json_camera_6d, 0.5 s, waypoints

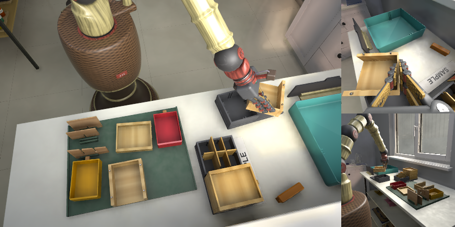R 350 -23 815, 65 51 56, -28 85 -44, 5. Camera 853, -1 -47 -88
{"arm": {"position": [0.350, -0.023, 0.815], "rotation": [0.705, -0.131, -0.697, -0.279, 0.852, -0.444], "gripper": 0.005}}

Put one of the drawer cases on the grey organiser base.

{"arm": {"position": [0.421, -0.038, 0.856], "rotation": [0.709, -0.491, -0.506, 0.281, 0.855, -0.437], "gripper": 0.000}}
